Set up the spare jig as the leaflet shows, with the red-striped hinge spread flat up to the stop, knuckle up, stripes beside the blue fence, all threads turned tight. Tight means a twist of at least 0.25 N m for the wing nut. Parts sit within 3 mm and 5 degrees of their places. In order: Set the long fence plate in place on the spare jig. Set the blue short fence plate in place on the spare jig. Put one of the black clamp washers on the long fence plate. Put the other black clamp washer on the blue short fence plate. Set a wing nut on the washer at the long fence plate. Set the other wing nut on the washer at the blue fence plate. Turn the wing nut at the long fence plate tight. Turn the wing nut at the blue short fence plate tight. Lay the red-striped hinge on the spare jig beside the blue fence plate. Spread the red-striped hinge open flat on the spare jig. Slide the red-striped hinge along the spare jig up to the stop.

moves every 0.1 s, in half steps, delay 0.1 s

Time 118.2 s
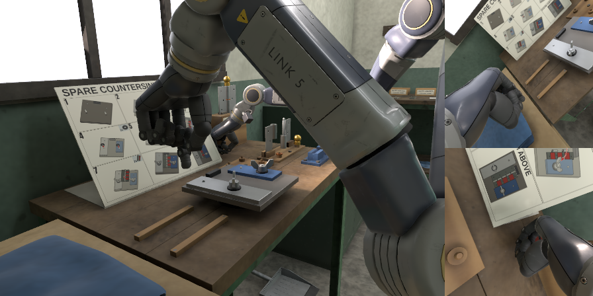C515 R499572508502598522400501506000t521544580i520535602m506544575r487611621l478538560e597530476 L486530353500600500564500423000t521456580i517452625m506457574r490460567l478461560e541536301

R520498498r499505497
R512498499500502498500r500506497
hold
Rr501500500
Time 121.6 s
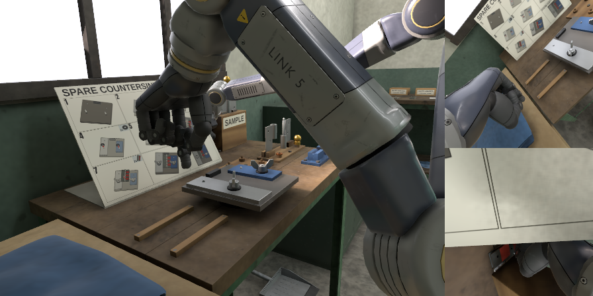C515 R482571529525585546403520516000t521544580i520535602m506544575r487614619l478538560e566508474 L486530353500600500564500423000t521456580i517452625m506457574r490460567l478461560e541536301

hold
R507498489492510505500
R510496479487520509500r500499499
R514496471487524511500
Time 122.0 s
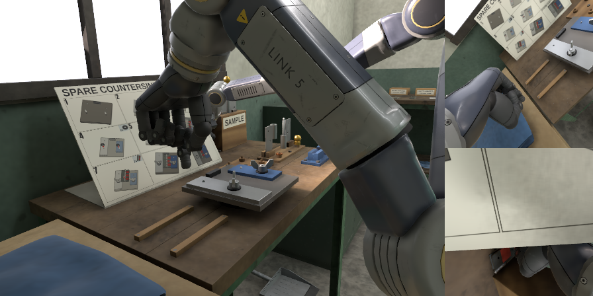C515 R482571528525587543404519519000t521544580i520535602m506544575r487614619l478538560e566509474 L486530353500600500564500423000t521456580i517452625m506457574r490460567l478461560e541536301

R517496469487524511500e523518508
R523498470e525520510
R528498474500502498500r501500501e527520508
R534498479507492491500r501499502
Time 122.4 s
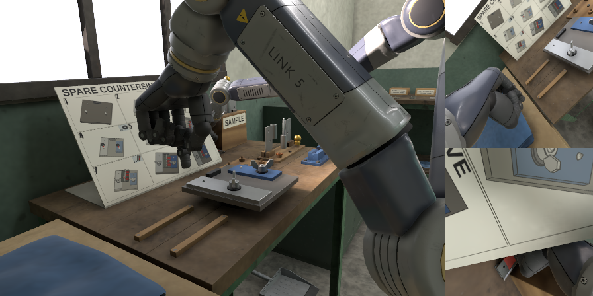C515 R485571521525591532406514532000t521544580i520535602m506544575r487614618l478538560e573514476 L486530353500600500564500423000t521456580i517452625m506457574r490460567l478461560e541536301

R536498483511484487500r501497503
R538500483511480485500
R537498485511482487500r500497502
R537498485509486491500r500499500
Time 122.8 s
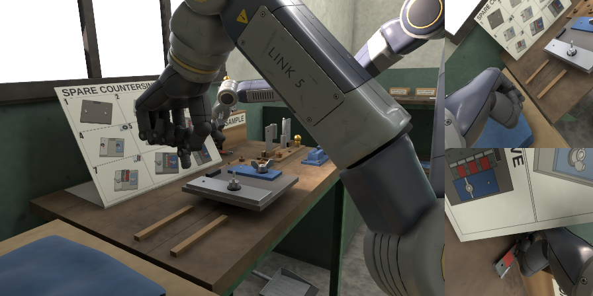C515 R493570517528587541405520523000t521544580i520535602m506544575r487613621l478538560e580519478 L486530353500600500564500423000t521456580i517452625m506457574r490460567l478461560e541536301

R536500483506490495500r499500498
R536498483504492496500r499505496
R535498485502490496500r499505496
R537500487500488498500r500504497
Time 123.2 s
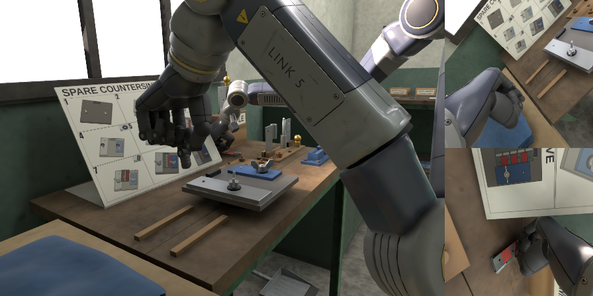C515 R500570514528583548404523516000t521544580i520535602m506544575r486614619l478538560e588523478 L486530353500600500564500423000t521456580i517452625m506457574r490460567l478461560e541536301

R539500487496486502500r501500500
R541498489490484505500r502496503
R543498492485482507500r502494505e556516501
R537500493485482509500r502493505
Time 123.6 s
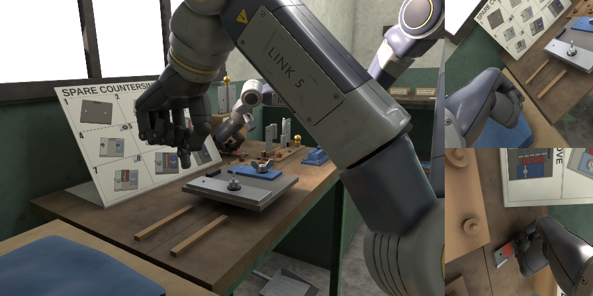C515 R508570511522585549403522505000t521544580i520535602m506544575r487617617l478538560e598529477 L486530353500600500564500423000t521456580i517452625m506457574r490460567l478461560e541536301

R528500496485486509500r501492505
R516500497r500494503
R506500499496498502500r499497500
Rr498507495
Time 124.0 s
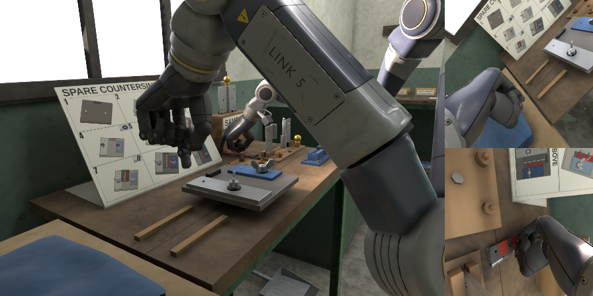C515 R514570510512590542402517493000t521544580i520535602m506544575r488610623l478538560e607531477 L486530353500600500564500423000t521456580i517452625m506457574r490460567l478461560e541536301

Rr498507495
R502496500500498498500r499507495
R502480500496488500500r500501499
R502464498488476501500r501498501
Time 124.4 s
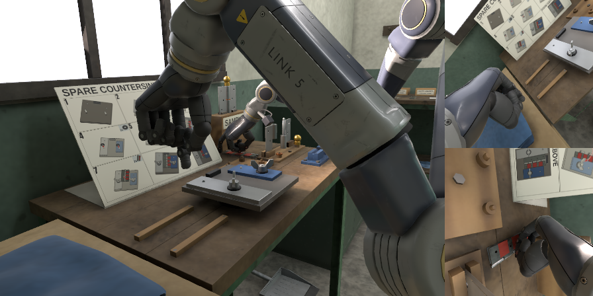C515 R514570510512590542402517492000t521544580i520535602m506544575r485616617l478538560e607531477 L486530353500600500564500423000t521456580i517452625m506457574r490460567l478461560e541536301

R504454496482464501500
R506454495478454500500r501498502
R508462495474450498500
R506474495472448494500
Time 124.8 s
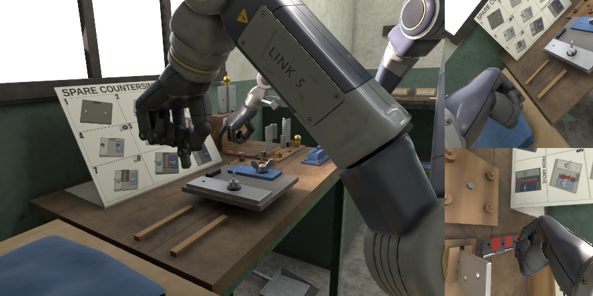C515 R514562509503595533407514466000t521544580i520535602m506544575r487614619l478538560e607526482 L486530353500600500564500423000t521456580i517452625m506457574r490460567l478461560e541536301

R502482494475446492500
R500488496475446490500
R502492498477452490500
R502492498481458492500
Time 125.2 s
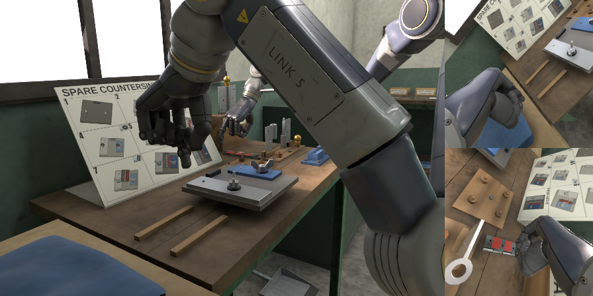C515 R514558508499599514429509430000t521544580i520535602m506544575r487614619l478538560e598516488 L486530353500600500564500423000t521456580i517452625m506457574r490460567l478461560e541536301

R502494496486470495500
R502496496492482497500
hold
hold
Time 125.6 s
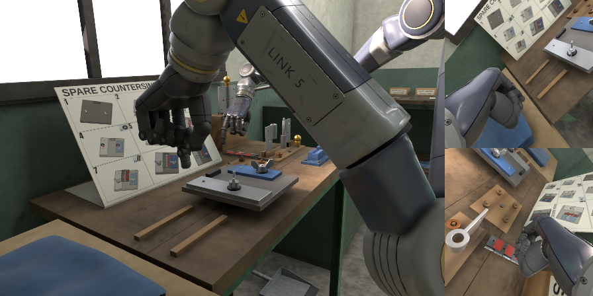C515 R514558507501600502448503415000t521544580i520535602m506544575r487614619l478538560e588508489 L486530353500600500564500423000t521456580i517452625m506457574r490460567l478461560e541536301

R502498498500500500500
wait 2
Rt500500508i500502503r500499500
Rt498492528i501524521r500479503
Rt495467542i499551525r501441489
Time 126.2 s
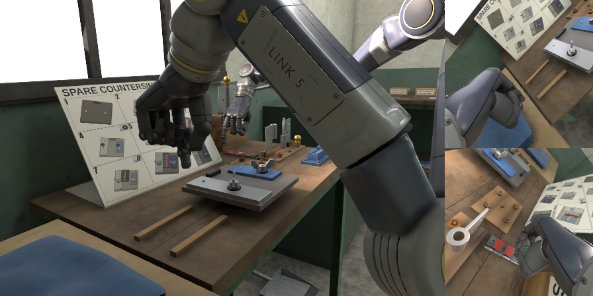C515 R514557507501600502449502414000t521544581i520536603m506544575r487613620l478538560e588508489 L486530353500600500564500423000t521456580i517452625m506457574r490460567l478461560e541536301

Rt495450533i496560515r503433463l501501500
Rt497454514i496544500r503455447
Rt499474501i496522495r502485459
Rt500489498
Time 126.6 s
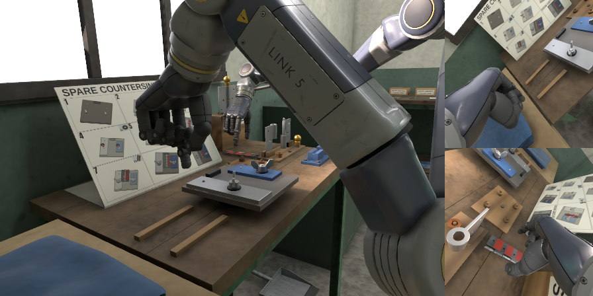C515 R514557507501600502448502414057t515499625i517598626m506544575r490542585l478539560e588508489 L486530353500600500564500423000t521456580i517452625m506457574r490460567l478461560e541536301

Ri499505498
hold
hold
hold
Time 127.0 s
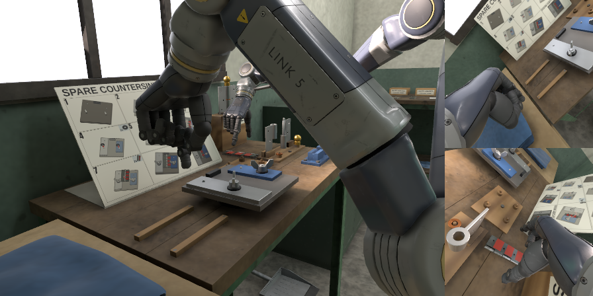C515 R514557507501600502448502414070t515488623i515602625m506544575r490540566l479539560e588508489 L486530353500600500564500423000t521456580i517452625m506457574r490460567l478461560e541536301

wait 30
R502512498t500512502i500495501
R502526498t500517500i500488500
R502530498t500516496
R502526500t500513489
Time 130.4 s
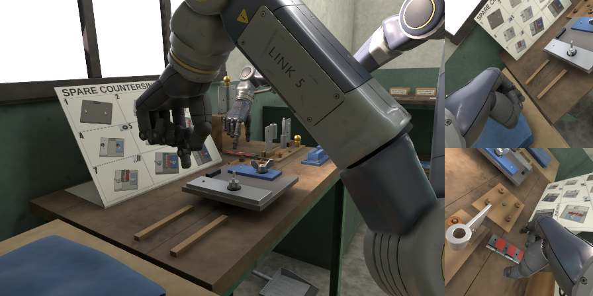C515 R514561507501600502449502414051t516501624i515591627m506544575r490540566l479539560e587509489 L486530353500600500564500423000t521456580i517452625m506457574r490460567l478461560e541536301

R502514500t500512484i499492487
Rt499505490i500489482
Rt500505493i501490485
Rt501508497i501497503m500500499r500501499l500500499
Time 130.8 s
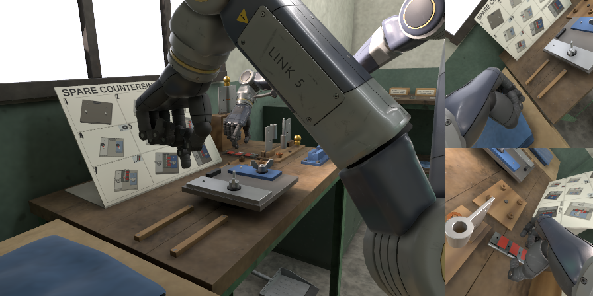C515 R514564507501600502448502414032t515514609i515579611m506544575r490540566l479539560e587510488 L486530353500600500564500423000t521456580i517452625m506457574r490460567l478461560e541536301

Rt500503498i500499499m500500499r500501500l501500500
R502502498t500505500i501494495r500500499l500500499
R502516496t500498500i500502496m500500501r500500501l501500500
R502530496t500502499i500499498m500500501r500499500
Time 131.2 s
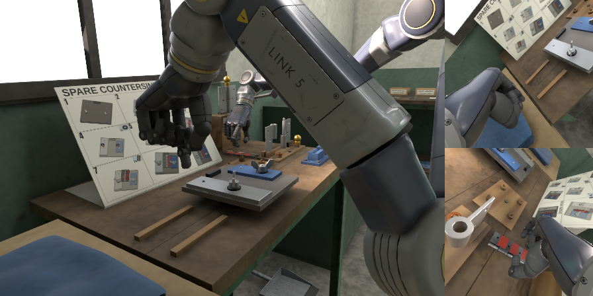C515 R514565507501600502448502414024t516520607i516574607m506544574r490540566l479539559e587510488 L486530353500600500564500423000t521456580i517452625m506457574r490460567l478461560e541536301

R502534498t500497499i500502500l500500501
R502534498t500498500
R502528498
R502520498r500501500
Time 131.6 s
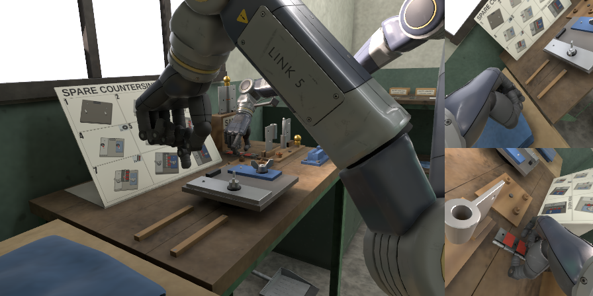C515 R515572507501600502448502414027t516518606i516576607m506544575r490540566l478539560e585511486 L486530353500600500564500423000t521456580i517452625m506457574r490460567l478461560e541536301

R502510498
R504504498
Ri499501501
Ri499502501
Rt501504500i500497502
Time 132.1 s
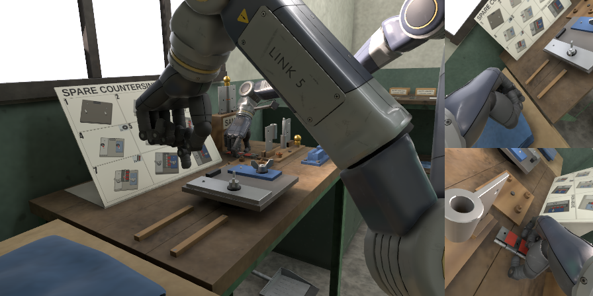C515 R514574507501600502448502414027t516517607i516575606m506544575r490540566l478539560e584512486 L486530353500600500564500423000t521456580i517452625m506457574r490460567l478461560e541536301

Rt501505500
R504506500i500496501
Rt500498500i501495501
hold
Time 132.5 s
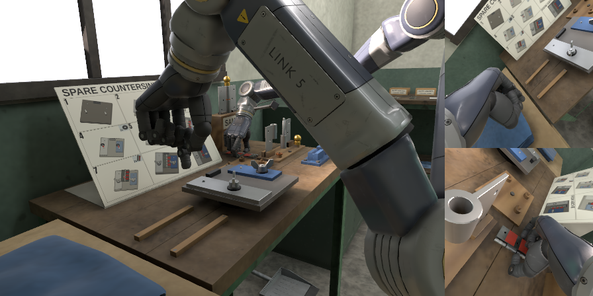C515 R514574506501600502449502414022t517521607i517573607m506544575r490540566l478539560e584511486 L486530353500600500564500423000t521456580i517452625m506457574r490460567l478461560e541536301

R504508500i500496501
Rt499500500i500500501
Rt500504499i500497500m500500499r500500499l501500499
Rt500508498i501494498m500500497r500500497l501500497
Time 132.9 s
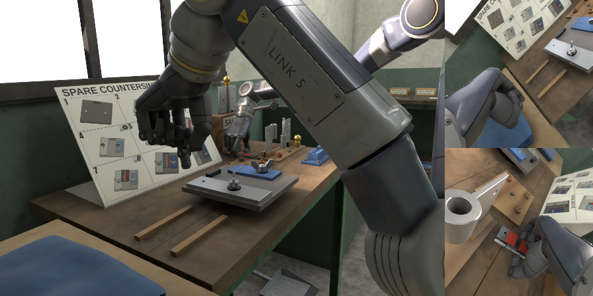C515 R514574506501600502449502414023t516519607i517570607m506544575r490540566l478539560e584511486 L486530353500600500564500423000t521456580i517452625m506457574r490460567l478461560e541536301

R506506502t501509498i501492498
Rm500500497r500500497l501500497
R506504502t501508498i501491498m500500497r500500497l500500498
R506496502m500500497l500500498
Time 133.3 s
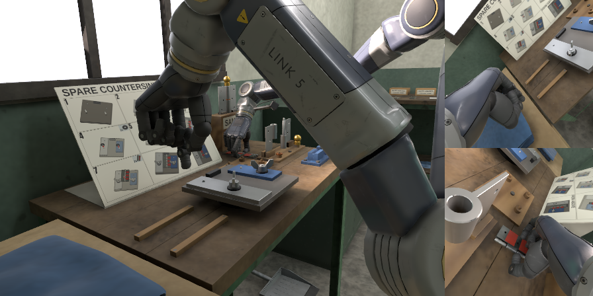C515 R514574506501600502449502414019t517523606i517569606m506544571r490540562l479540557e584511486 L486530353500600500564500423000t521456580i517452625m506457574r490460567l478461560e541536301

R506486500m500500497r500500497l500500498e507492509
R504468500i502490497m500500497l500501498e511490511
R502446500m500500497r500501497l500501498
R502420498
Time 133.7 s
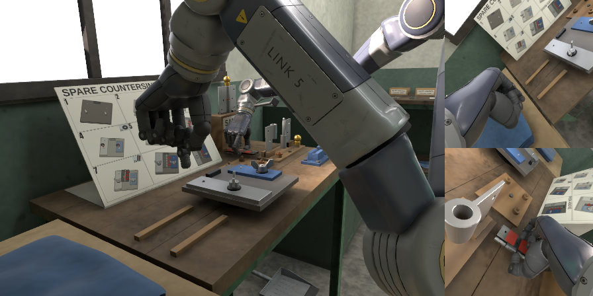C515 R515570507501600502449502414018t518523607i517569607m506544567r490540559l479540554e586511487 L486530354500600500564500423000t521456580i517452625m506457574r490460567l478461560e541536301

R502398498t499508497m500500497r500501498l500501498
R502390498
R500388498e500458520
R500390496i501490496m500501499r499501499l500501499e494452520
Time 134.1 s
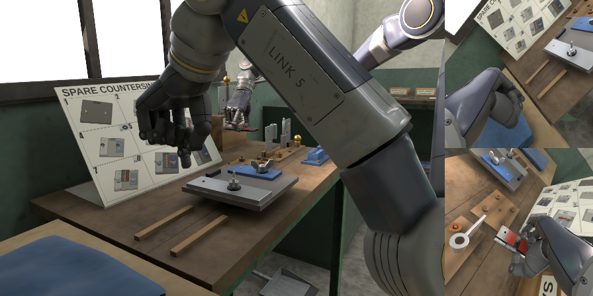C515 R515549507501600502448503414018t517523607i518569608m506544564r490541557l478541552e589506490 L486530353500600500564500423000t521456580i517452625m506457574r490460567l478461560e541536301

R502390498e491452515
R502388496e487450513
R503390492e487448511
R504396474e491456509
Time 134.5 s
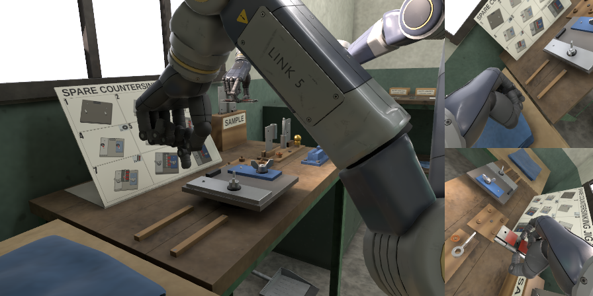C515 R515525507501600502448503414019t517523607i517569608m506545563r490542556l478542551e588496494 L486530354500600500564500423000t521456580i517452625m506457574r490460567l478461560e541536301

R506406452
R510432427500502500500e511492507
R514460407e525504508
R515482395500502500500e531508509
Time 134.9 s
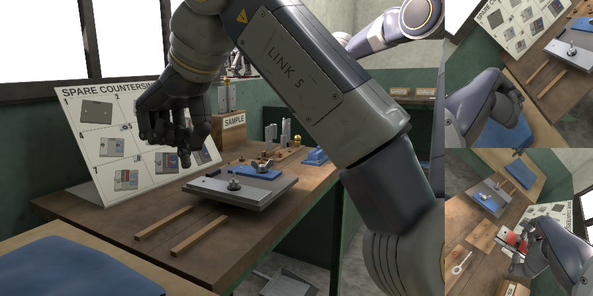C515 R516507495501600503448503415019t517523607i517569608m506545563r490542556l478542551e589491496 L486530353500600500564500423000t521456580i517452625m506457574r490460567l478461560e541536301

R515494391e522514504
R515500389498504500500e510524497
R513500389e500522494
R513500389498502500500
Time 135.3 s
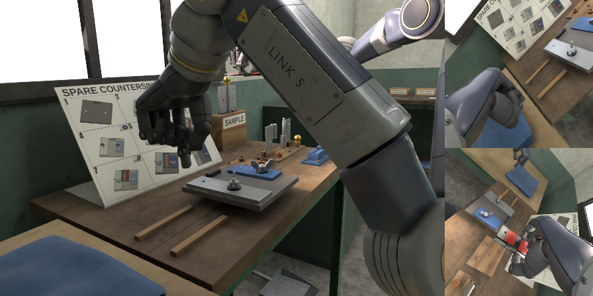C515 R519506471501600503446503416019t517523607i517569608m506545563r490542556l478542551e594494497 L486530353500600500564500423000t521456580i517452625m506457574r490460567l478461560e541536301

R513500389498502500500
R513498391
R513498391498502500500e475504490
R515498391500504500500e471498490
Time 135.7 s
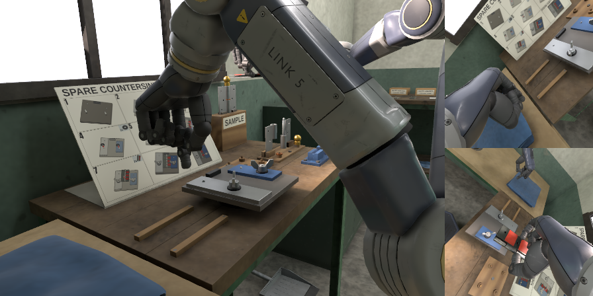C515 R521506447502600503445503416019t517523607i517569608m506545563r490542556l478542551e591497495 L486530353500600500564500423000t521456580i517452625m506457574r490460567l478461560e541536301

R515498391e463498487
R515504391498502500500e457498482
R515514395498502500500e452510472
R511540411e462528469
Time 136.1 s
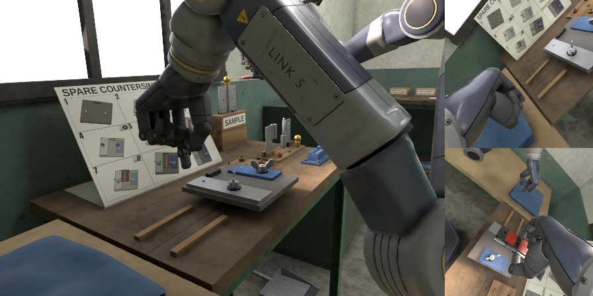C515 R524507424502600503443503418019t517523607i517569608m506545563r490542556l478542551e583496492 L486530353500600500564500423000t521456580i517452625m506457574r490460567l478461560e541536301

R510566429500502502500
R508588456
R506600480
R504606496e547566488
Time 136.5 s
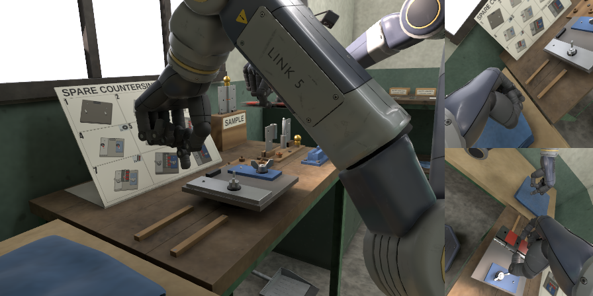C515 R525523410502600503442503418019t517523607i517569608m506545563r490542556l478542551e578505486 L486530353500600500564500423000t521456580i517452625m506457574r490460567l478461560e541536301

R504606500e551560488
R502606500e551556486
R502606500500502500500e548552482
R502596500e544544482
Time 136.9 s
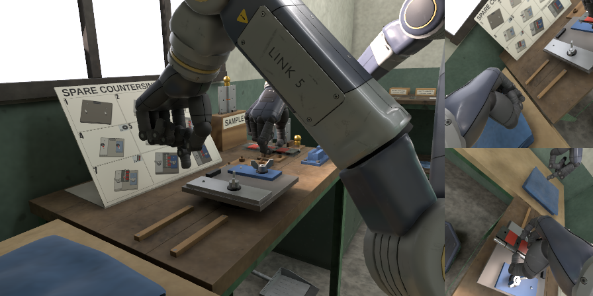C515 R525547410502600502442503418019t517523607i517569608m506545563r490542556l478542551e589519483 L486530353500600500564500423000t521456580i517452625m506457574r490460567l478461560e541536301

R502582500e536534483
R502558500e523522488
R502534500
R502512500t499507498i502489495r500501499
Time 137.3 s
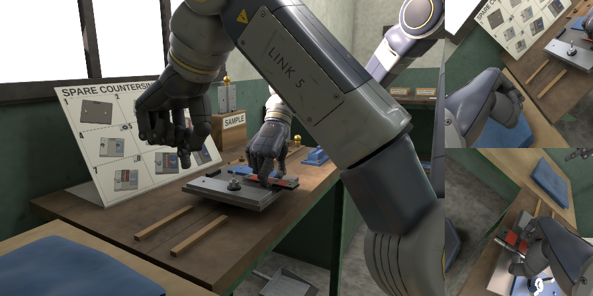C515 R525563410502600502442503419019t517523607i517569608m506545563r490542556l478542551e596526479 L486530353500600500564500423000t521456580i517452625m506457574r490460567l478461560e541536301

hold
hold
Rt499504499i501495498 L512508519500496502500
R502498500t500501500i500500501 L528518545502492502500
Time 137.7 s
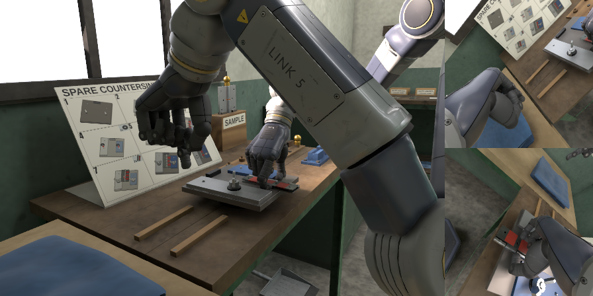C515 R525564410502600502442503419019t517523607i517569607m506545563r490543556l478542551e597527479 L486530354500600500564500423000t521456580i517452625m506457574r490460567l478461560e541536301

R504484500t500499500i500502500 L544528572506488504500
R504466504t500497500i500503500 L555538589505484506500
R507444517500508500500t499495500i499503499 L562542599505480506500
R509434539500518500500i499505500m500499504r500499502l501498502 L566542604507480509500e568534556
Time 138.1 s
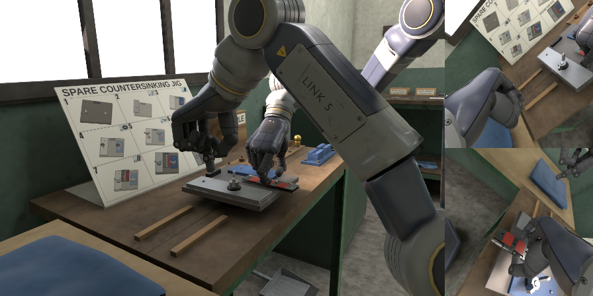C515 R526559411502600502441503419022t517521607i517571608m506545563r490543556l478542551e596526480 L495537370496600503572505430000t521456580i517452625m506457574r490460567l478461560e549543310

R516440576498534502500t500498500m500498507r500498506l500499502 L567542606507480509500e570526550
R523452608498550502500m500498507r500499505l500499504 L566542604507480509500e562518545
R528458621500558500500m500500506r500499503l500499503 L562540599505482508500
R528460623500558500500m500501504r500500502l501498504e581492511 L555538589505482508500
